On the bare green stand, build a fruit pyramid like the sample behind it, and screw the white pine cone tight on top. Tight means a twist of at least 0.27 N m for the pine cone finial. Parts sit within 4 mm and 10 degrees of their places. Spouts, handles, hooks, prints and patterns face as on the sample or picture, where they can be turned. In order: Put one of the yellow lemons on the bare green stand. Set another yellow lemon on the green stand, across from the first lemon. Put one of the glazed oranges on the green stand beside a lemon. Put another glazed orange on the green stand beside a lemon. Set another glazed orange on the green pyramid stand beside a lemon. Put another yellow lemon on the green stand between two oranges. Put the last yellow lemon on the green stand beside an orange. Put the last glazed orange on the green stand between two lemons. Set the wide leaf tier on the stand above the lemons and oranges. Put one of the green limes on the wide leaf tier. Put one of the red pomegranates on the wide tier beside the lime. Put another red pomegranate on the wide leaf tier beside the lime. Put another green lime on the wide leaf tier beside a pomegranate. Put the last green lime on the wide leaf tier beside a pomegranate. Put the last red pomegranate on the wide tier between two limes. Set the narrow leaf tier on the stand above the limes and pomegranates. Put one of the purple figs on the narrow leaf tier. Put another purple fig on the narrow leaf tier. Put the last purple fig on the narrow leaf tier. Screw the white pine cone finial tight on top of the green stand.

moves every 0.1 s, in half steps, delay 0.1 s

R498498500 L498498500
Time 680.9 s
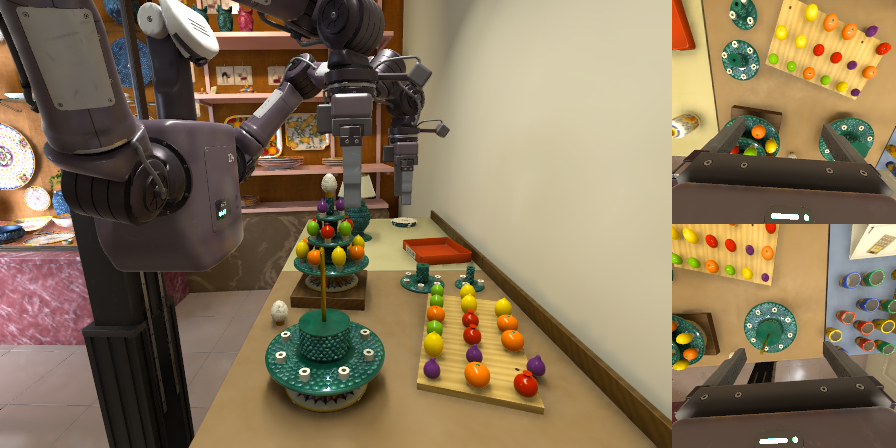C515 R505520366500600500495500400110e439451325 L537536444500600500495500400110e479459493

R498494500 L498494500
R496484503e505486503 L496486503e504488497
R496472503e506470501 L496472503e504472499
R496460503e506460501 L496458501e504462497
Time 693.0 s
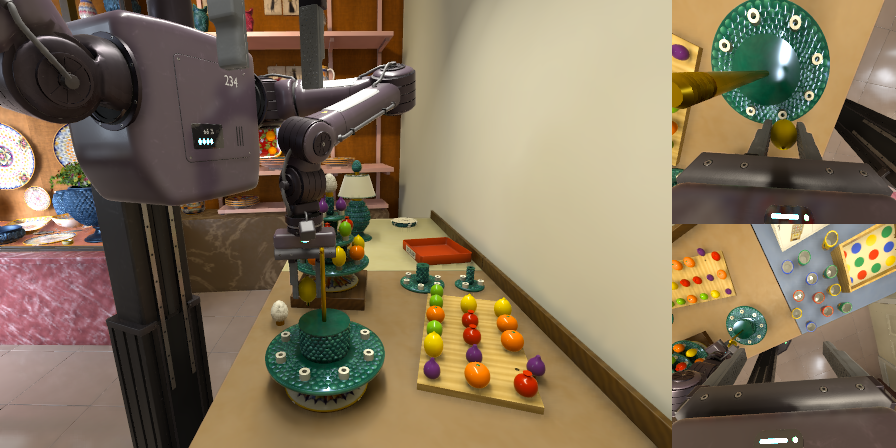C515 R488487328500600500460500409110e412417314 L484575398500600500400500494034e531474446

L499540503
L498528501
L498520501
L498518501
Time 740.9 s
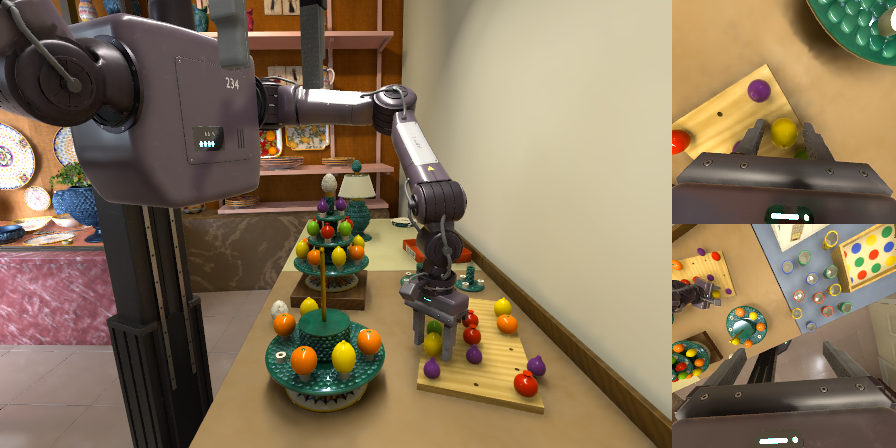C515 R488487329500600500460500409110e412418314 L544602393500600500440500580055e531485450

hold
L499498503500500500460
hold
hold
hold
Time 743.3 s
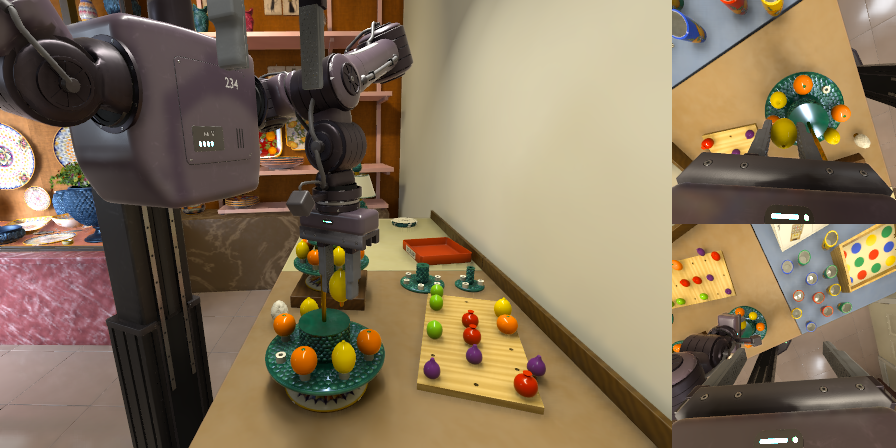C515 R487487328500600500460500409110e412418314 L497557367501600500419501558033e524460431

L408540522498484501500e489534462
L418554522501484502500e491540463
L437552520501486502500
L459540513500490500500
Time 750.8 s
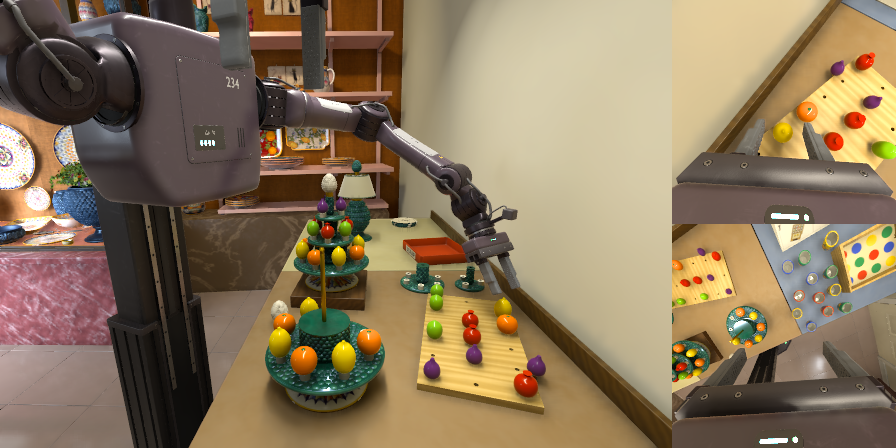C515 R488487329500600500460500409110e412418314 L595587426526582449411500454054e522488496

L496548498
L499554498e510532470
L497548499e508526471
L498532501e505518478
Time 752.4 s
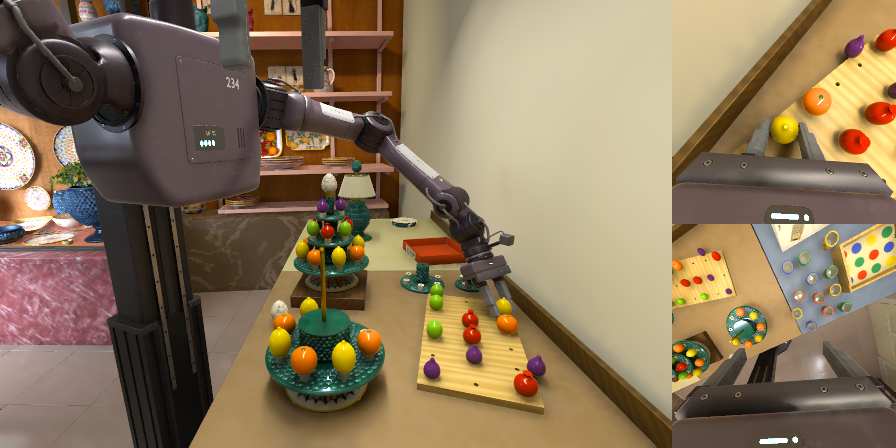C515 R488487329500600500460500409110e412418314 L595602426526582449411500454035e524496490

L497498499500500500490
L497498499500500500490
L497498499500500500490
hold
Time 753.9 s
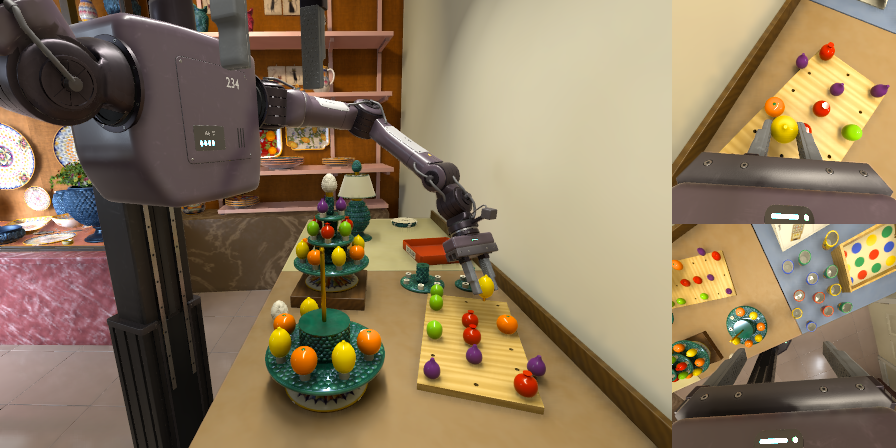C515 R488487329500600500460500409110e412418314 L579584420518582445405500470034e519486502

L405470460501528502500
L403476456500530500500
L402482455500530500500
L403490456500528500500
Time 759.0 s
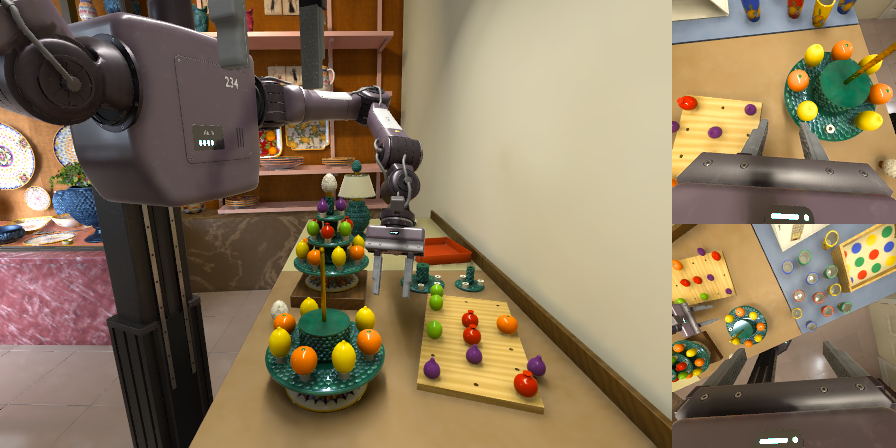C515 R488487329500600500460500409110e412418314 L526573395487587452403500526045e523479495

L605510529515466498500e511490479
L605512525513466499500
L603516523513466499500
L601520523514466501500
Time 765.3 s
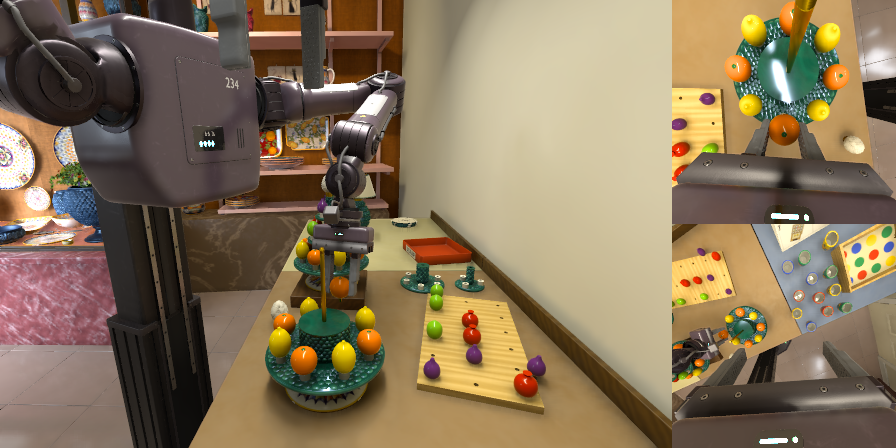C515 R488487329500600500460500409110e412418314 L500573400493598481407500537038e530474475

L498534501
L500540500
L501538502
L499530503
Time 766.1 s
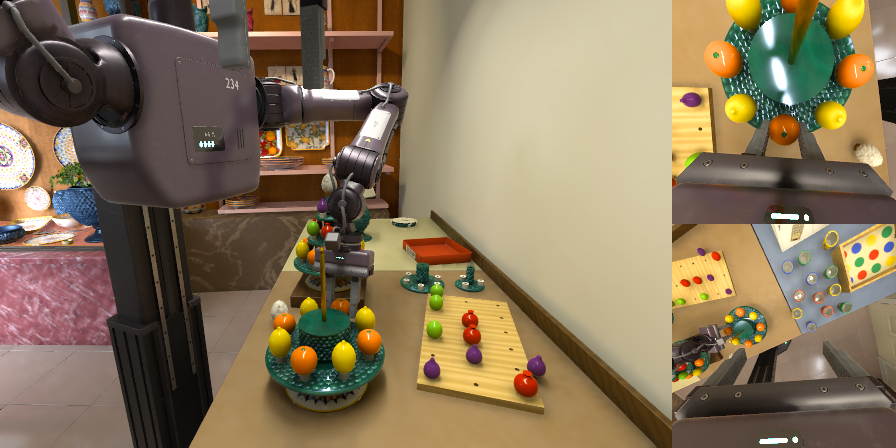C515 R488487329500600500460500409110e412418314 L500586400493598481407500537038e531480473

hold
hold
L497502502500500500511
hold
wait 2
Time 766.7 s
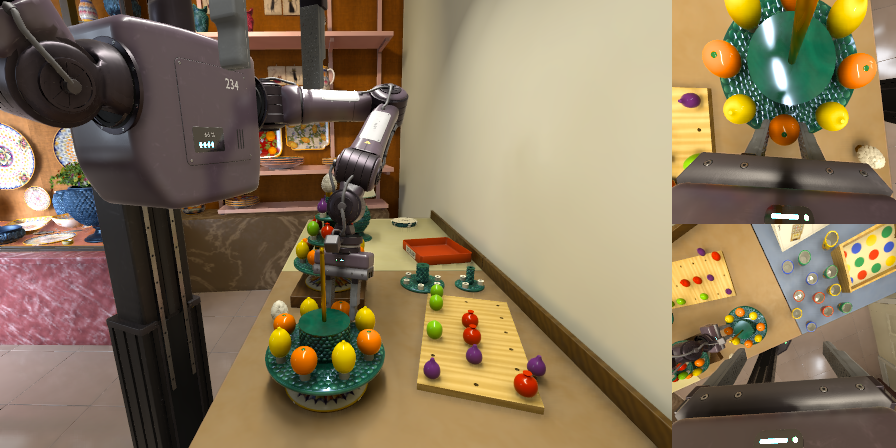C515 R488487329500600500460500409110e412418314 L500586400493598481407501537038e531481472

hold
hold
L498498501
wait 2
L498472501
L503448505
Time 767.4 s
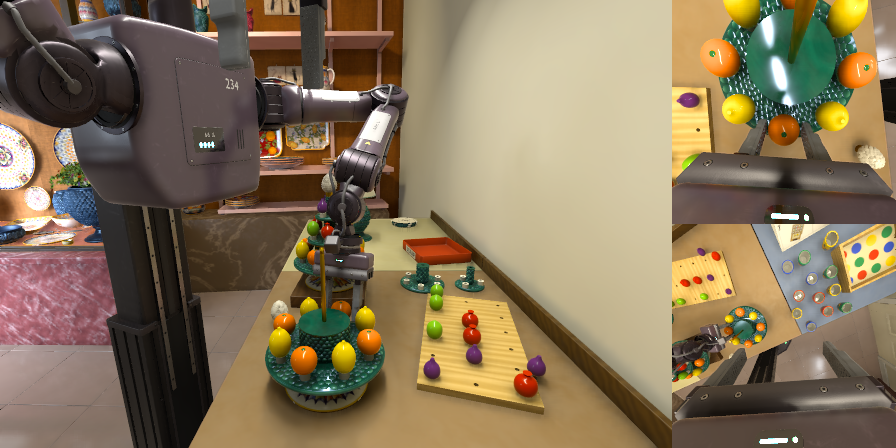C515 R488487329500600500460500409110e412418314 L500586400493598481407500537049e531481472

L522452531502502499500
L543470558503504501500e480474566
L557488578504504500500e472476585
L565496587503504498500e463498589
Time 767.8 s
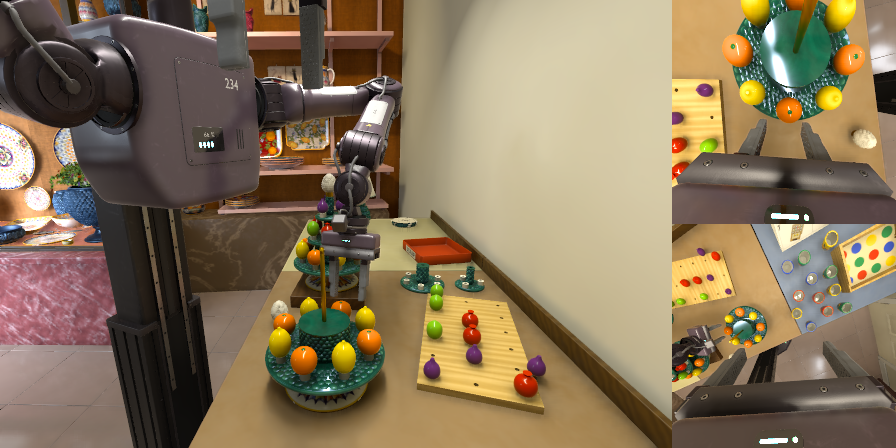C515 R488487328500600500460500409110e412418314 L505577406493598482408500538049e529475482

L569502589505504497500e458512589
L567504590505506497507e456516574
L566506588505506497500e458516561
L566506588508506498500e461514555
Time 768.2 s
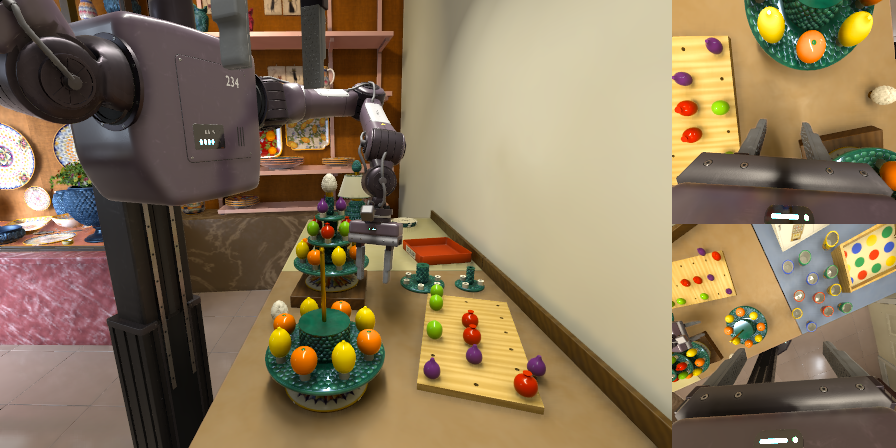C515 R488487329500600500460500408110e412418314 L520577426494599485409500542049e519476502

L566506588508506498500e467506542
L566506588507506496500e470504532
L566508588507506496500
L566508588507506496500
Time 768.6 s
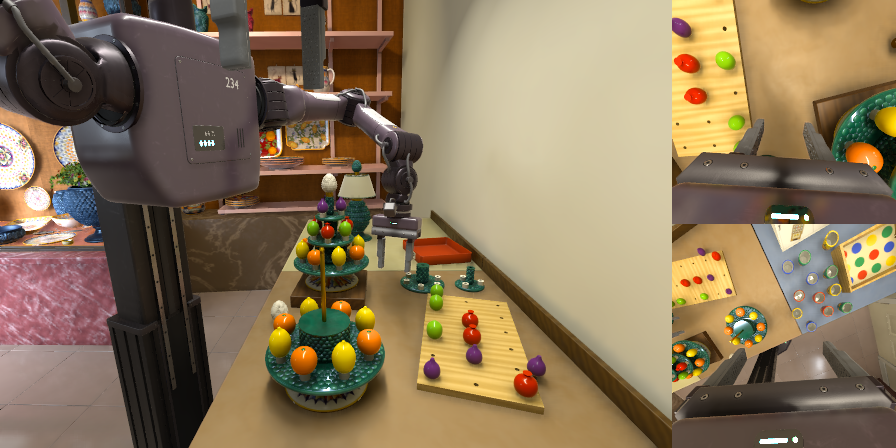C515 R488487329500600500460500409110e412418314 L535579445495599490411500546056e510478513

L564508590507506496500
L564508590509506495500
L563510591509508495500
L558510587507508496500
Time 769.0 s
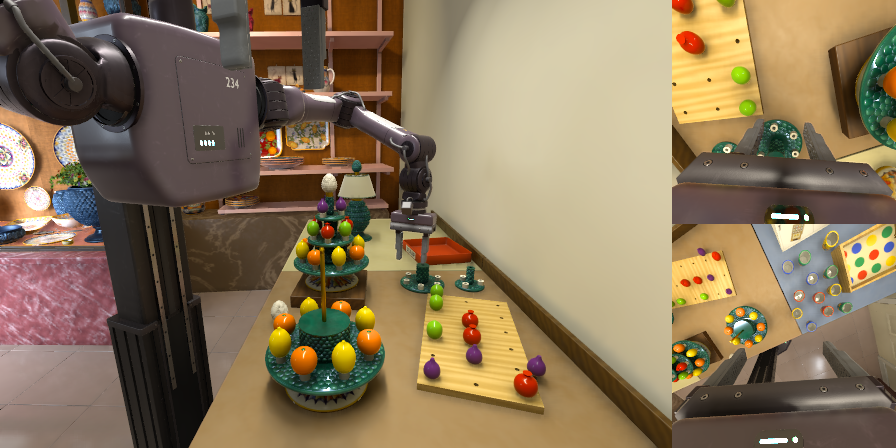C515 R488487329500600500460500409110e412418314 L550581466497600495413500550056e506479516

L546508571507506496500
L533504550504504495500
L515500524
L501498506
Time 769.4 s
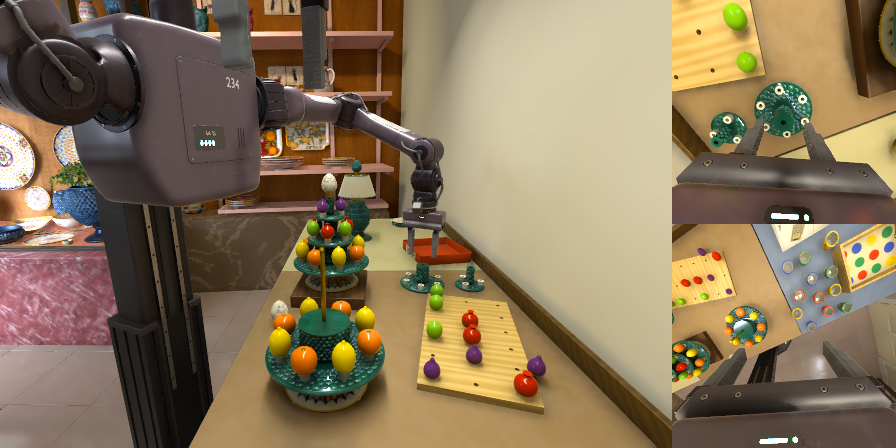C515 R488487329500600500460500409110e412418314 L561584481499600499416500554056e506480517

L497498499502500499500
hold
hold
L496508498
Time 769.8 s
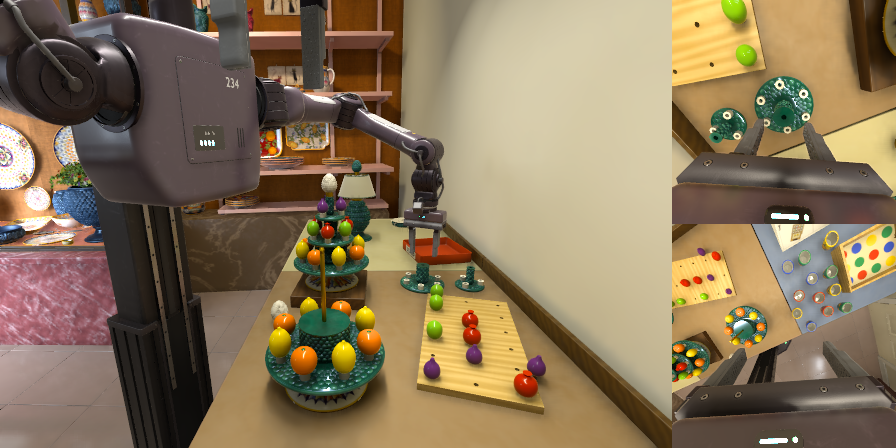C515 R488487329500600500460500409110e412418314 L562584482500600500416500554056e506480517

L496522498
L497536499
L499544498
L499536498
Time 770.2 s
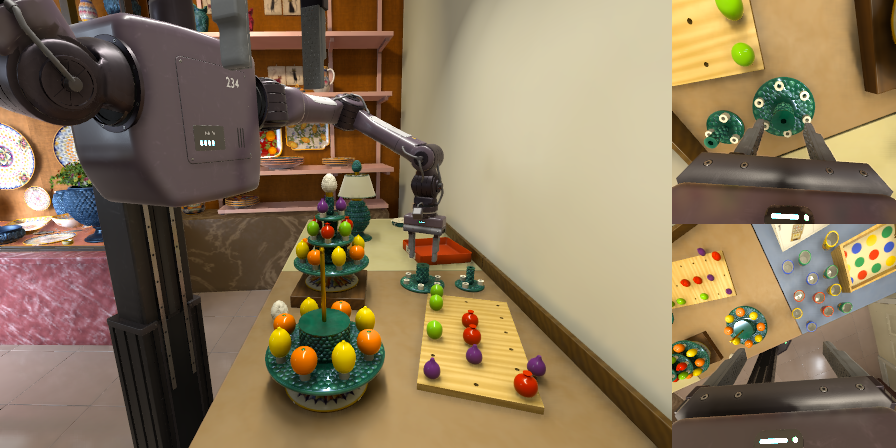C515 R488487329500600500460500409110e412418314 L562589482500600500416500554056e507481516

L497522499
L497510499
hold
hold
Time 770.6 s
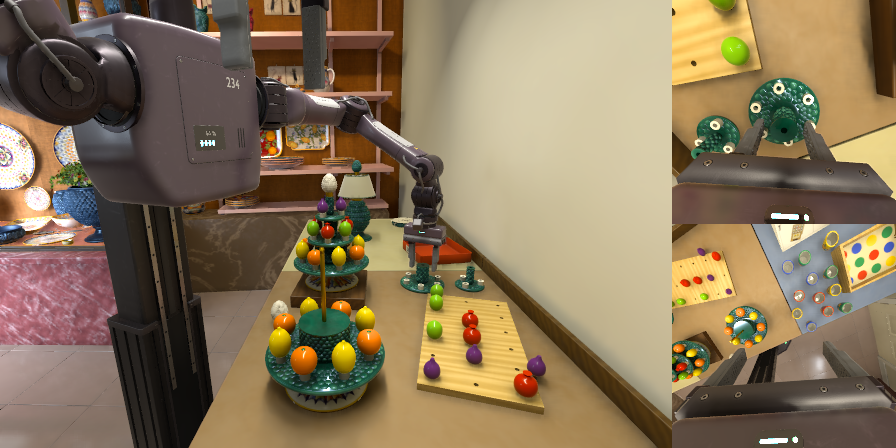C515 R488487329500600500460500409110e412418314 L562595482500600500416500554056e509482514

L497496499500500500460
L497496499500500500460
L497498499500500500460
hold
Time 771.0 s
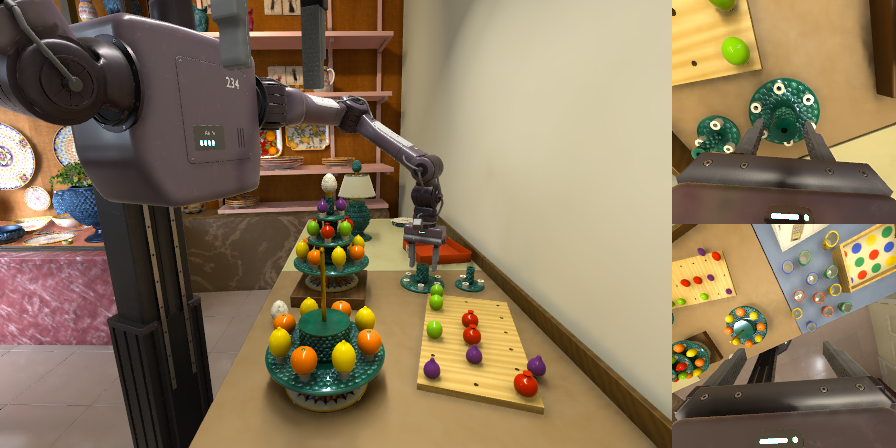C515 R488487329500600500460500409110e412418314 L562595482500600500416500554056e509482514

L497498499500500500460
L497498499500500500461
hold
hold
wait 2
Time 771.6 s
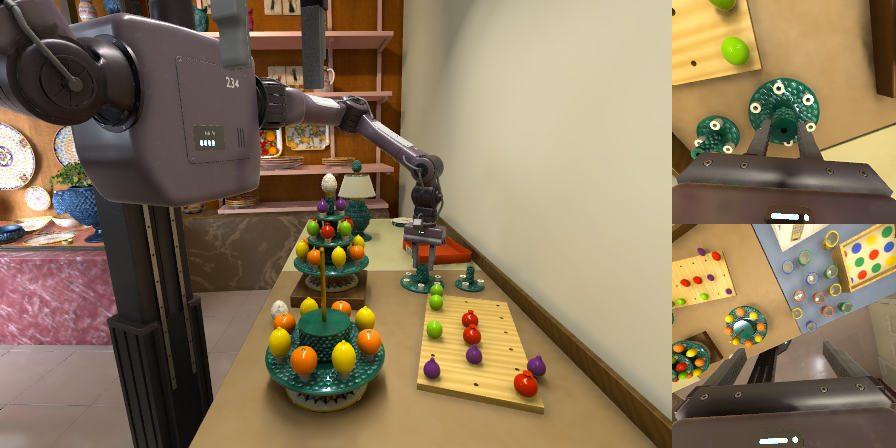C515 R488487329500600500460500409110e412418314 L562595482500600500416500554036e509482514

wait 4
L496496498
hold
L496496498
hold
hold
L497474499
L495448496502498499500
L482430478500492500500
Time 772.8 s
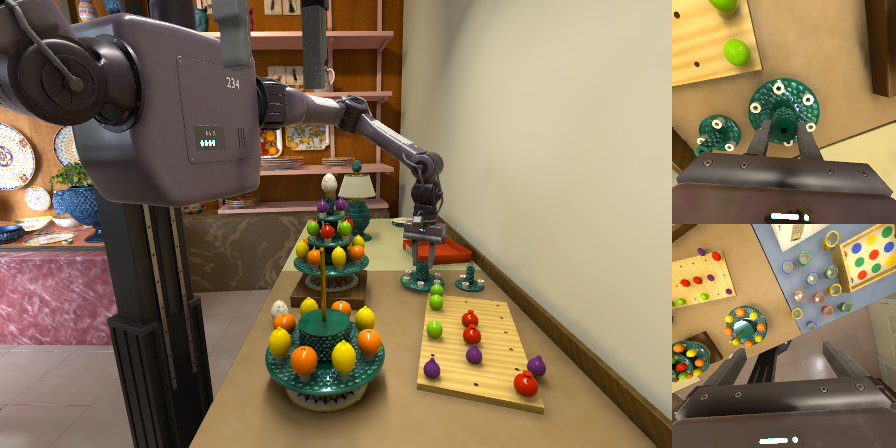C515 R488487329500600500460500409110e412418314 L562591482500600500416500554036e509482514

L468420459500488500500
L460418447500486500500
L456422440500484500500
L454426437500482500500
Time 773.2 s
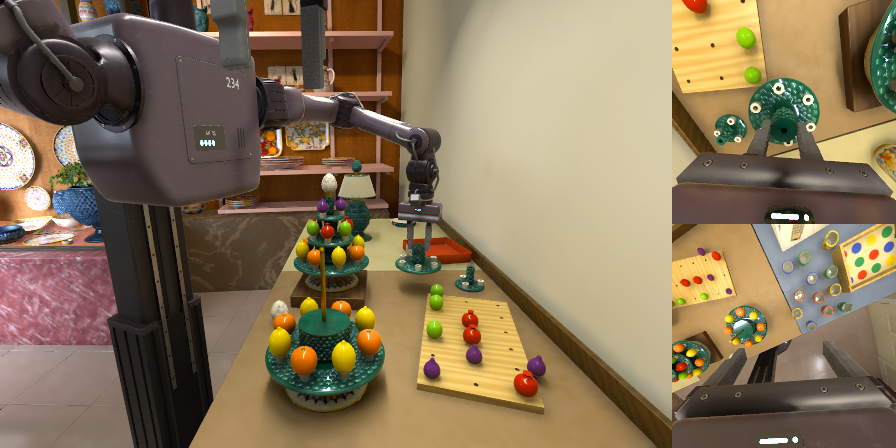C515 R488487329500600500460500409110e412418314 L555575473500600500411500546036e504479518

L452426433500482500500e508484490
L451430432500484500500e515478486
L451432432498484501500e519474481
L450432430498482501500e524464474
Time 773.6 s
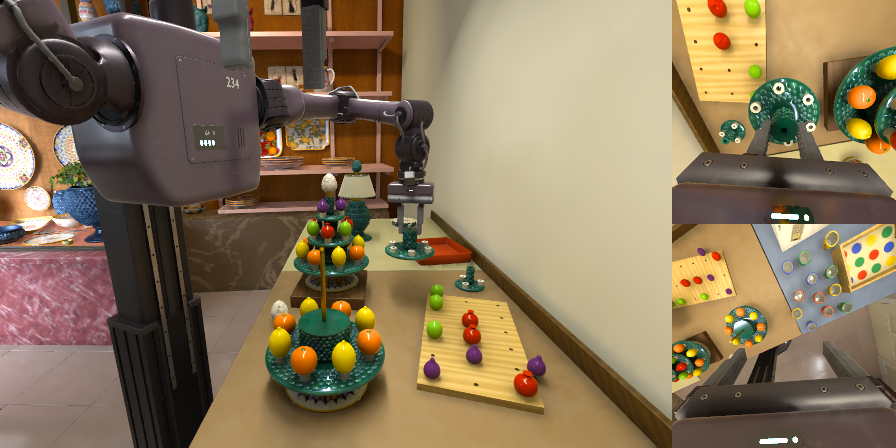C515 R488487329500600500460500409110e412418314 L545559459501600500406501534036e504476518

L448434426500482500500e530452465
L448436426501482502500e533448458
L448440426499482503500e528436454
L447442425498482501500e523426446
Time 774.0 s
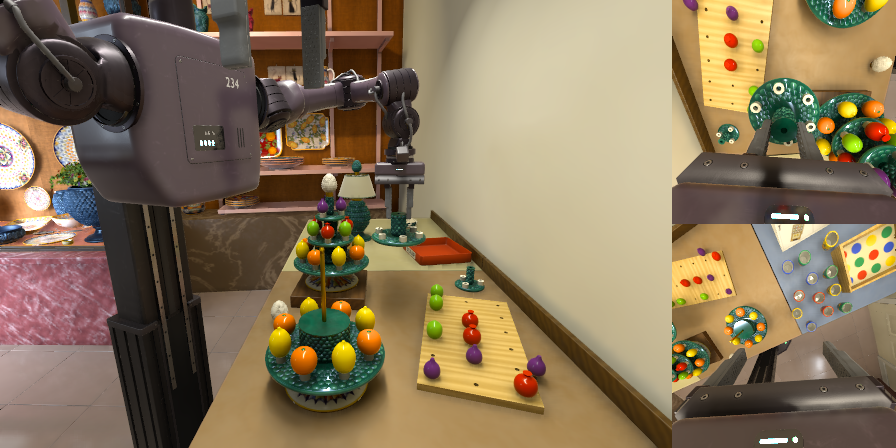C515 R488487329500600500460500409110e412418314 L535545443500600500402500520036e510467512

L446444423500484500500e517414440
L445448421500484500500e515418432
L444450420500482500500e509424431
L443454418498482501500e505432424
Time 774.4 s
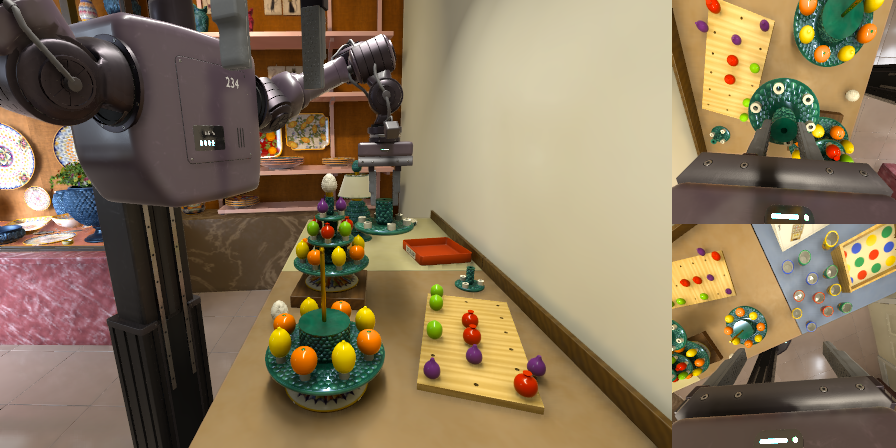C515 R488487329500600500460500409110e412418314 L523534427501600501400501507036e513450499

L442458416498482501500e506446421
L440464415498482501500e509460419
L440470415498482501500e509468415
L439478413498482501500e507474409
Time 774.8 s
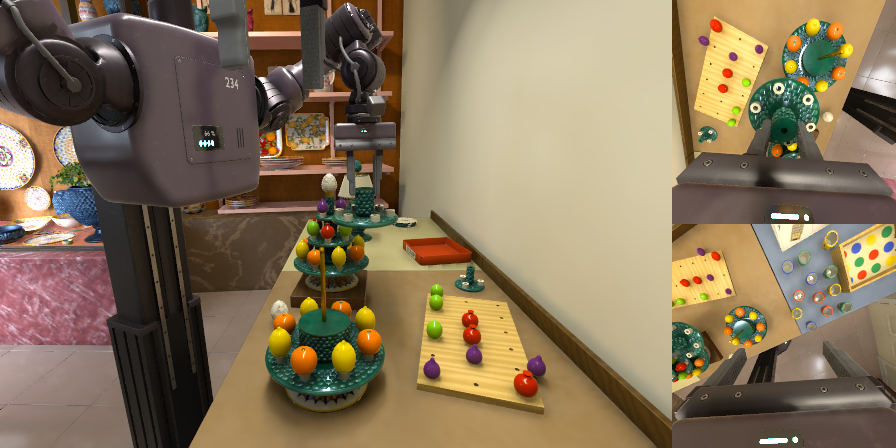C515 R488487329500600500460500409110e412418314 L511526409501600501400501492036e514437483

L438486411498480501500e506482403
L437496412498480501500e504490399
L441506419498482501500e501498403
L451512436498486501500e498504421
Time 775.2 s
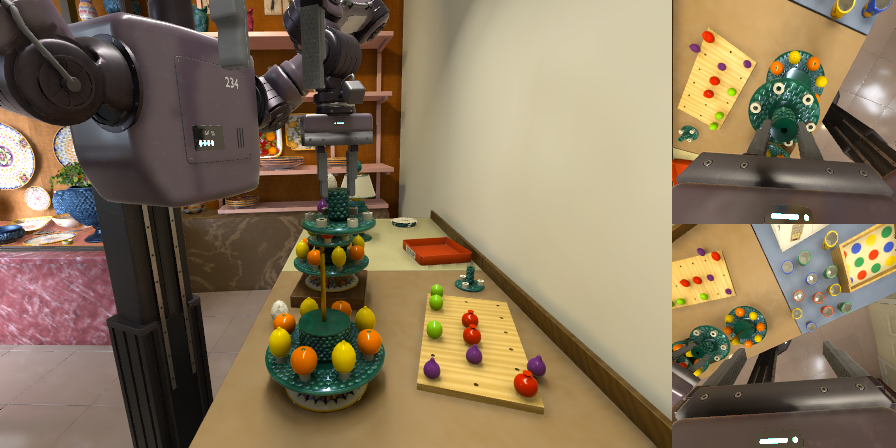C515 R488487329500600500460500409110e412418314 L498524389500600501403501478036e515432462

L466512455498490501500
L482506478498494501500
hold
hold
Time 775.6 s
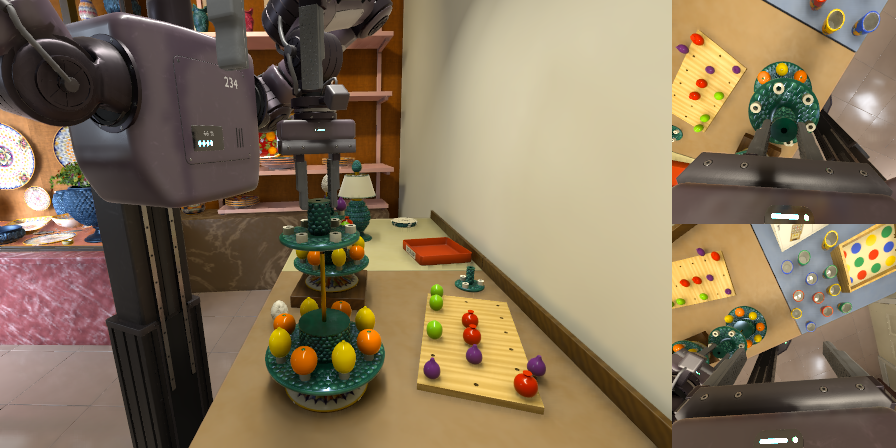C515 R488487328500600500460500409110e412418314 L492526380500600500404500471036e515433449

hold
hold
hold
L499498503
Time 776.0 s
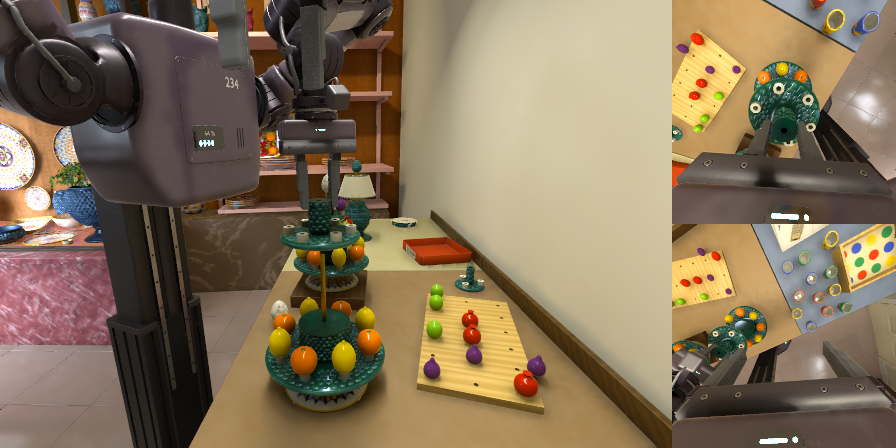C515 R488487329500600500460500409110e412418314 L492526381500600500404500471036e515433449

L500498504
hold
hold
hold
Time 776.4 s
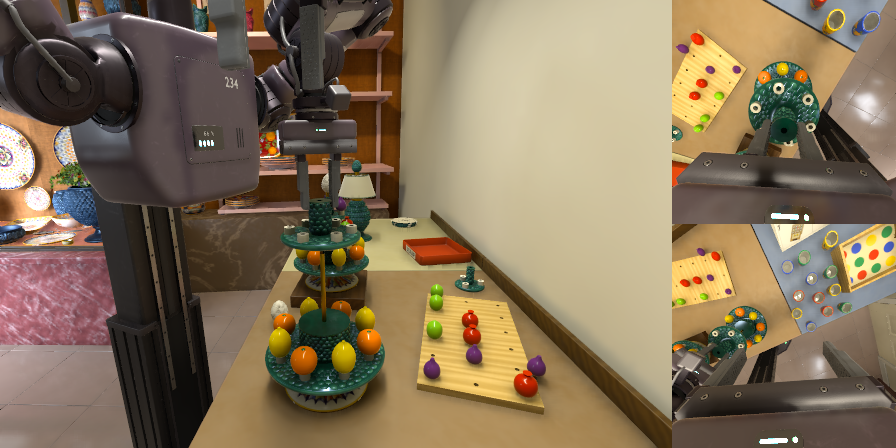C515 R488487328500600500460500409110e412418314 L492526381500600500404500471036e515434449

hold
L498508504
L499518506
L499520506
L499516503
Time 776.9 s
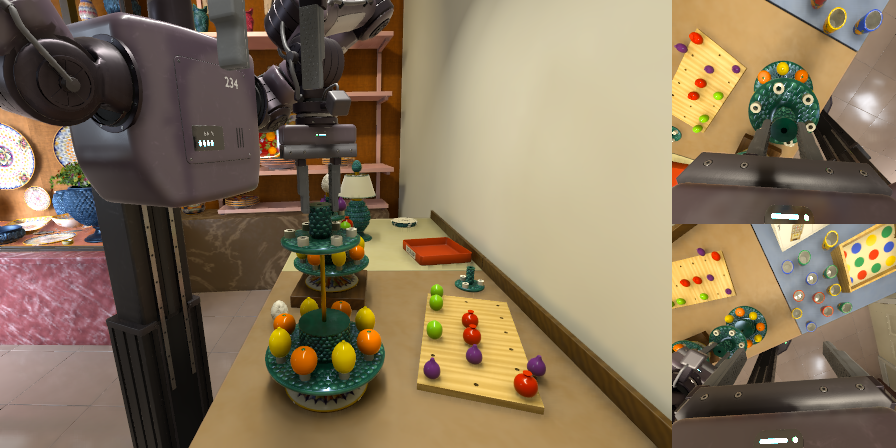C515 R488487328500600500460500409110e412418314 L492529381500600500404500471036e516435448

L498518504
L498522504
L499536503
L498550501e508520479
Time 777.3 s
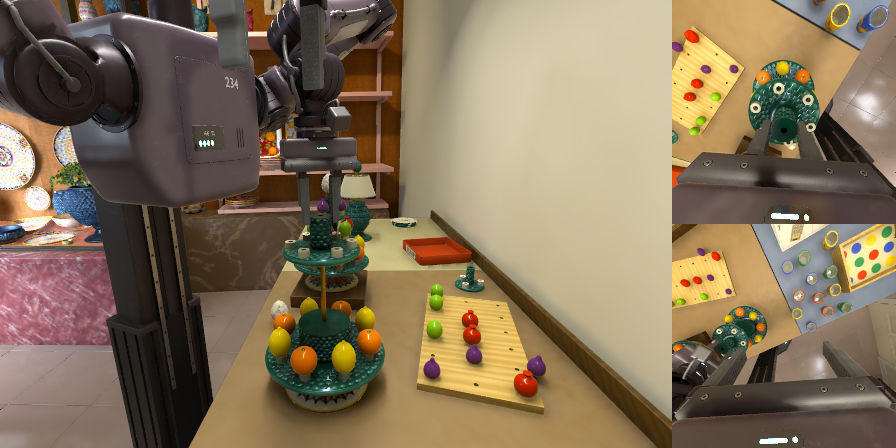C515 R488487328500600500460500409110e412418314 L492533381500600500404500471036e517437447

L499558503
L499558503
L498558504
L498556504
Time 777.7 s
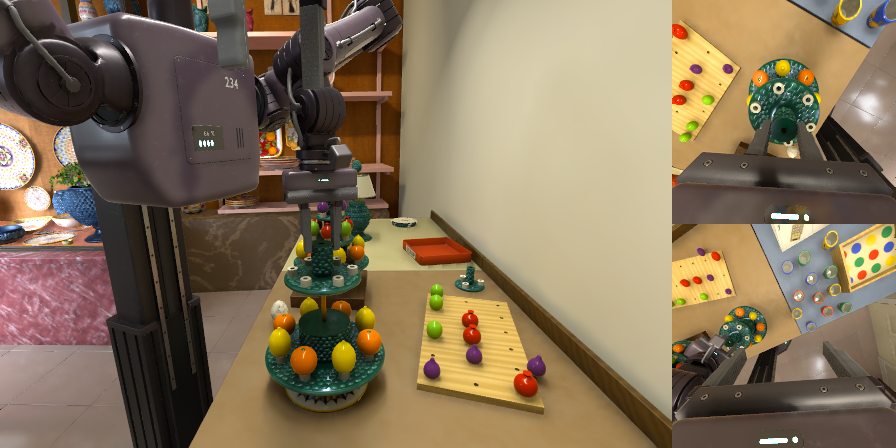C515 R488487328500600500460500409110e412418314 L492546381500600500404500471036e520443442

L499556503
L499556503e506530475
L498546504
L497532502
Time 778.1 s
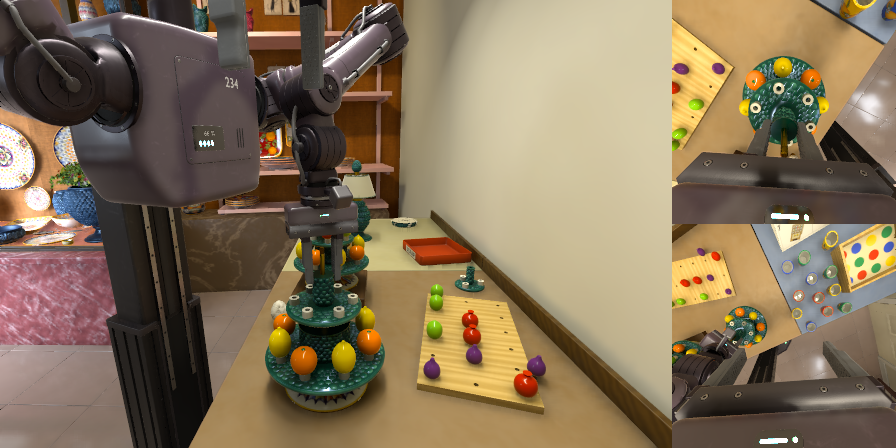C515 R488487328500600500460500409110e412418314 L493559381500600500404500471036e522450437

L498516504
hold
hold
L499500503500500500514
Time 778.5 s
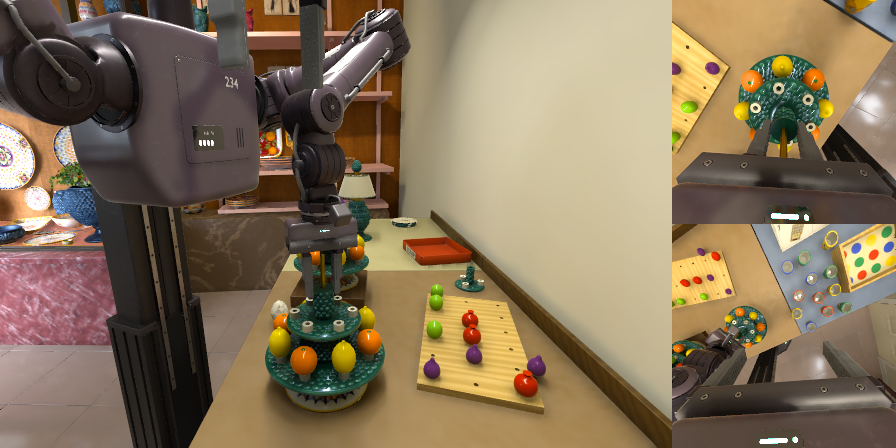C515 R488487328500600500460500409110e412418314 L492564381500600500404500471036e523453435

hold
hold
hold
hold
hold
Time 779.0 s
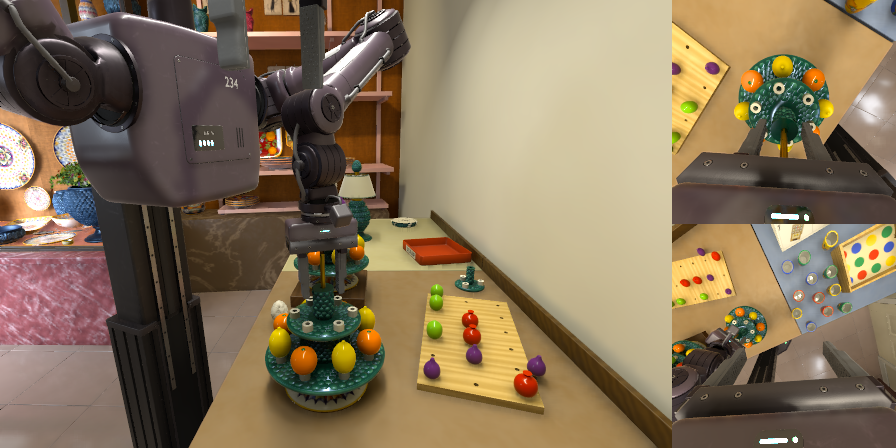C515 R488487328500600500460500409110e412418314 L492564381500600500404500471050e523453435

hold
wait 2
L499474503500502500500
L502454511
L514456538499504498500
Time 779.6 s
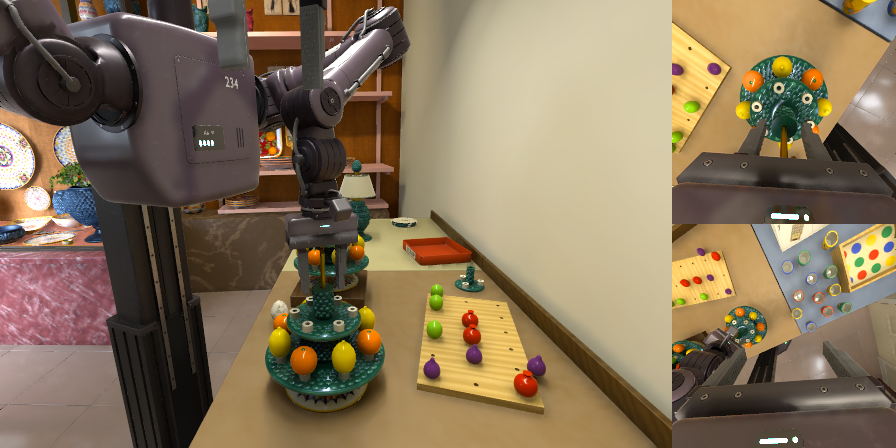C515 R488487328500600500460500409110e412418314 L493560381500600500404500472050e522452436

L528474565500506500500e506476571
L546506575500506500500e511492575
L561536573500506500500e517514569
L573554561500506500500e518526557
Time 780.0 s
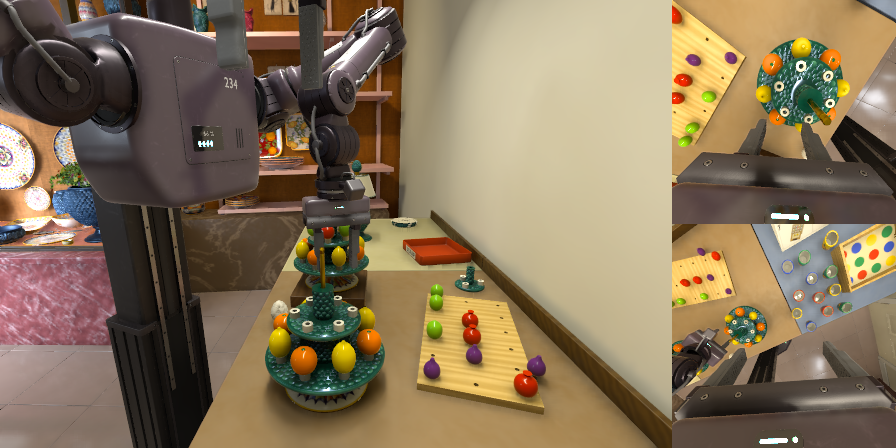C515 R487487329500600500460500409110e412418314 L500558394500600500403500476050e524447450

L580560547500506500500e518534548
L585560532500506500500e522556543
L588558521502506499500e524576539
L589556516501506497500e520580532
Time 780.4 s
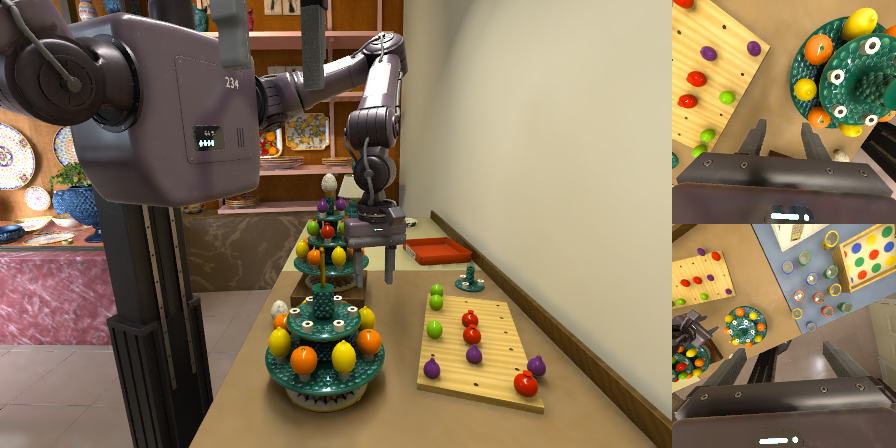C515 R488487329500600500460500409110e412418314 L519572403499600500402499481050e528456462

L592554512499506498500e512562512
L597548509499506498500e507546500
L593540506500506500500e506544491
L573528512500504500500e504530495
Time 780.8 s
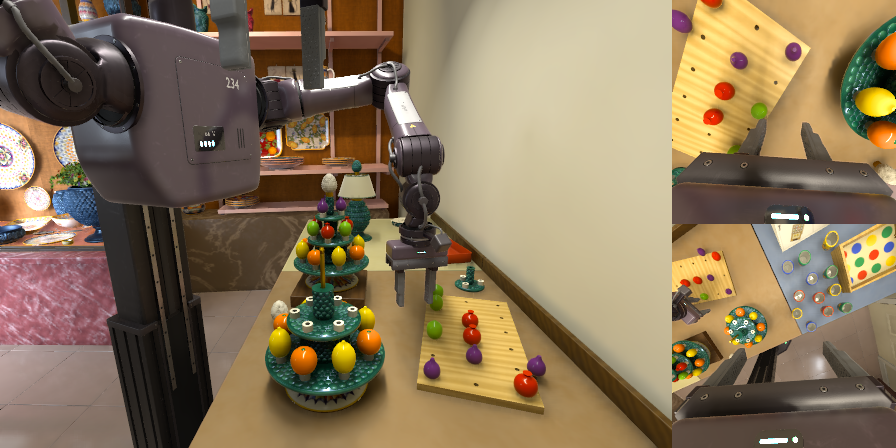C515 R488487329500600500460500409110e412418314 L540584406500600500401500485050e531470466

L551516514499504498500
L525504510
hold
hold
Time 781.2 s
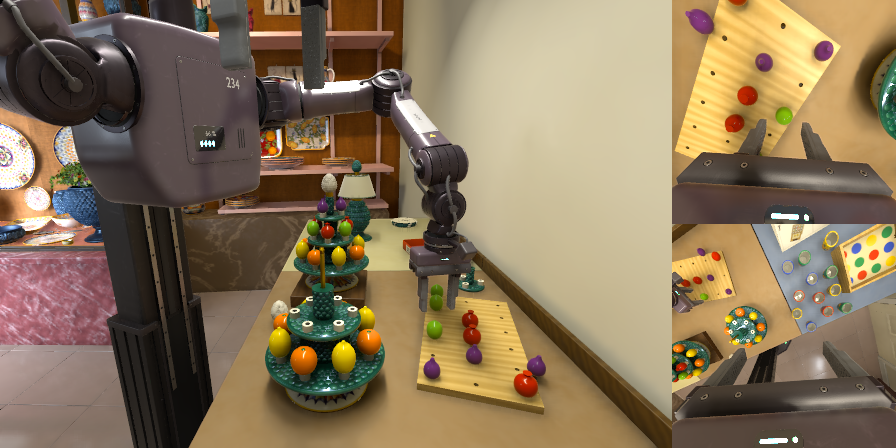C515 R488487329500600500460500409110e412418314 L550587408500600500401500488050e532474466

hold
hold
hold
L497516499
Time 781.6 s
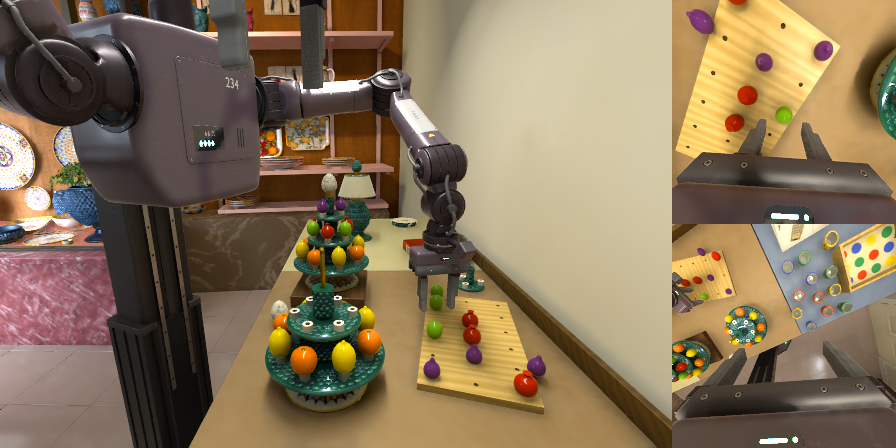C515 R488487329500600500460500409110e412418314 L550587408500600500401500487050e532473466

L497534499e503532489
L498552501e504552491
L498562501e503552482
L498554501
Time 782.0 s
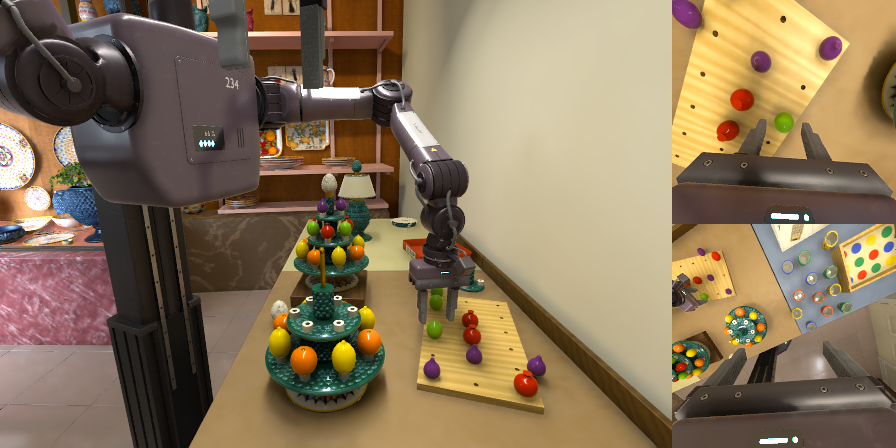C515 R488487329500600500460500409110e412418314 L550596408500600500401500487050e532480465

L498536501
L498516501
hold
hold
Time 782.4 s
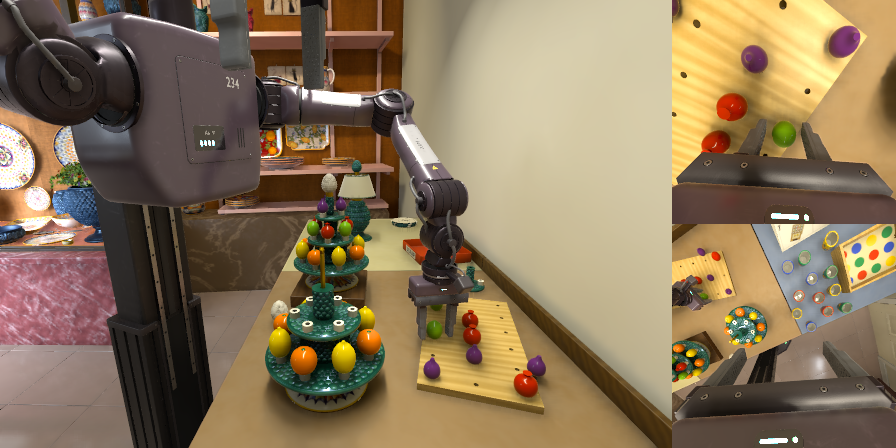C515 R488487329500600500460500409110e412418314 L550603408500600500401500487050e532485463

L498498501500500500460
L498498501500500500460
L498498501500500500460
hold
L498498501500500500460
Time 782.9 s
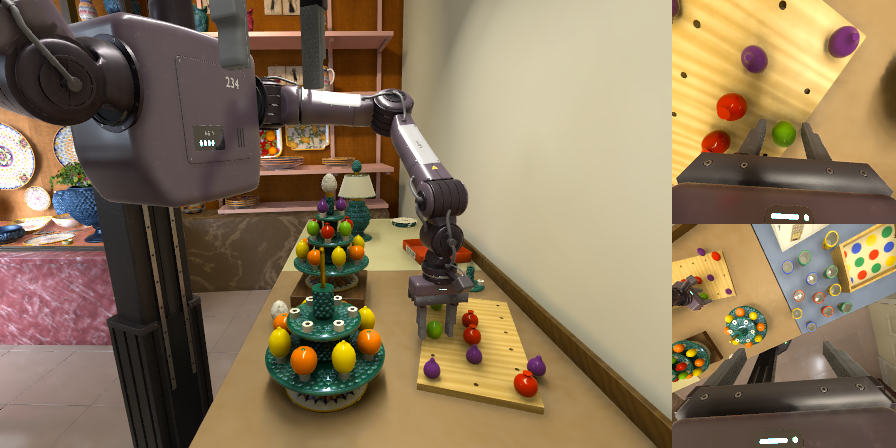C515 R488487329500600500460500409110e412418314 L550603408500600500401500487047e532485463

L498498501500500500467
hold
hold
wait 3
L496474500
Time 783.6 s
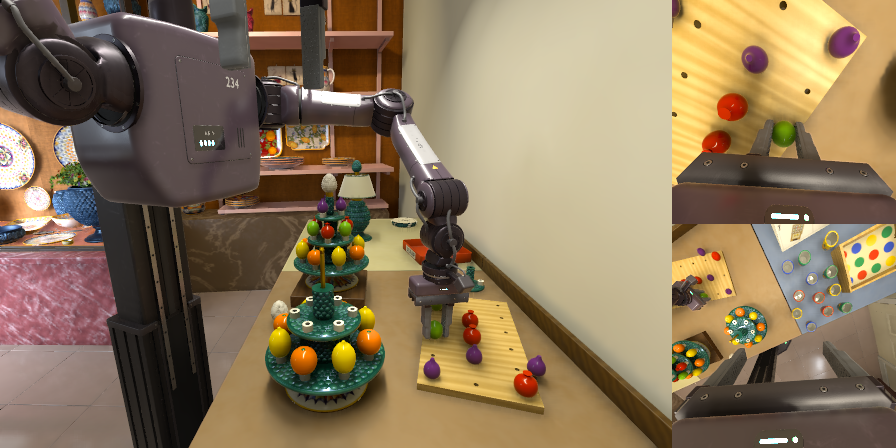C515 R488487329500600500460500409110e412418314 L550603408500600500401500487030e532485462

L493448497
L477428486500498500500
L456418471
L442420458502498499500e501460486
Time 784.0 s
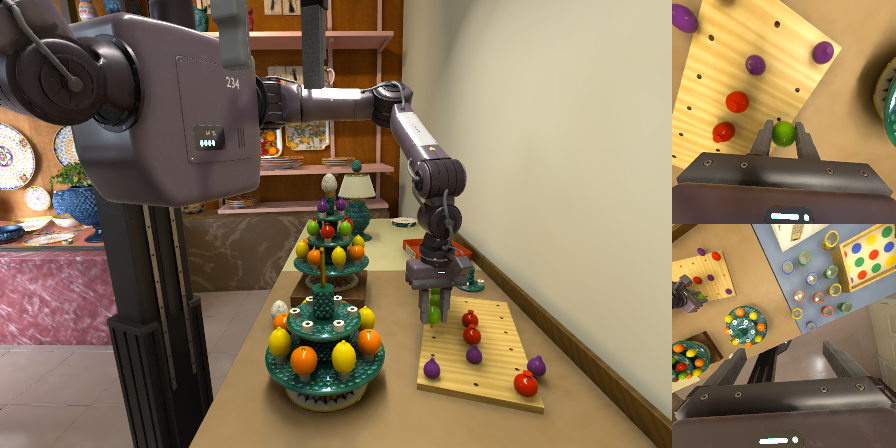C515 R488487329500600500460500409110e412418314 L547591405500600500401500487030e532480465

L433426452e499462472
L428430448500498500500e498468466
L428434448501496502500
L428434448
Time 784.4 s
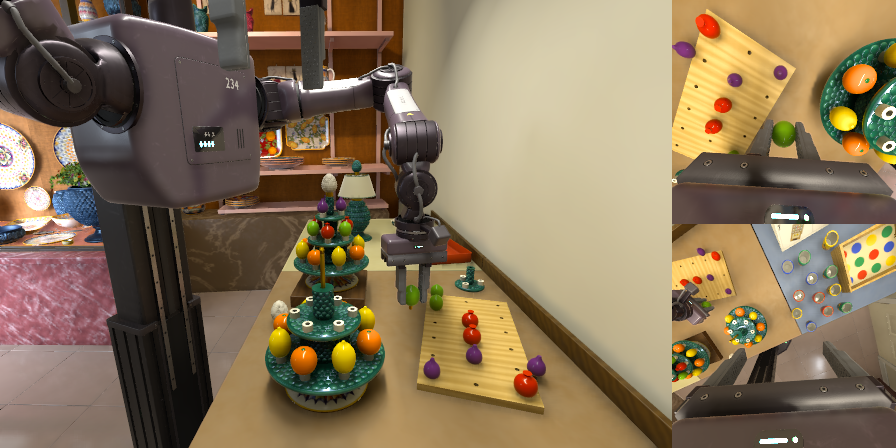C515 R488487329500600500460500409110e412418314 L532574394501600500401501485030e532472461

L426438449500498500500
L424440446498496501500e488464442
L422446445e481452434
L419454441500498500500e478462429
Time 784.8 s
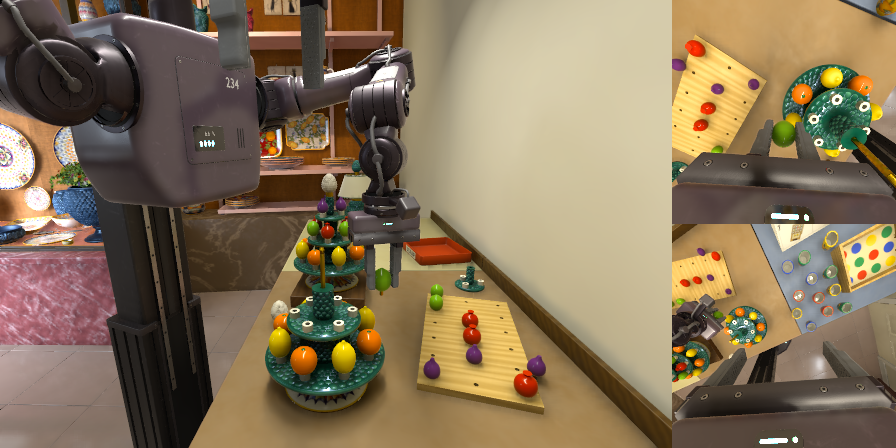C515 R488487329500600500460500409110e412418314 L516561382500600500402500482030e530465451

L421468443500498500500e471464426
L435486455500498500500e476480437
L455500469e484498456
L477504486
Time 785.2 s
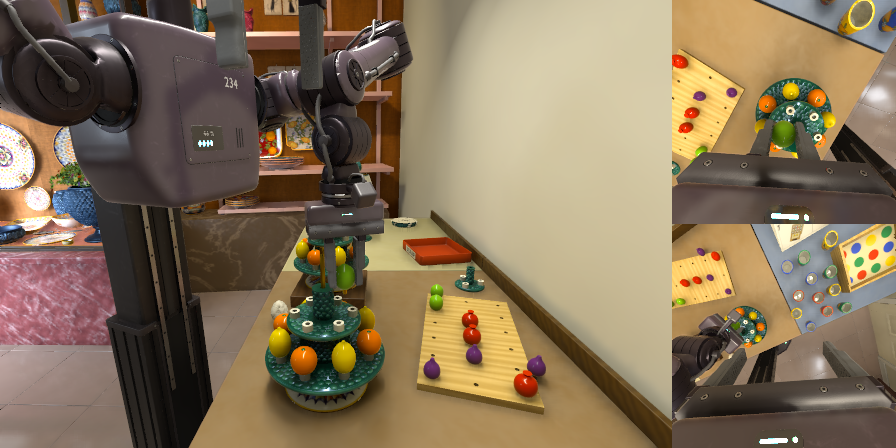C515 R487487328500600500460500409110e412418314 L500556370501600501402501481030e525458435

hold
hold
hold
L497498502
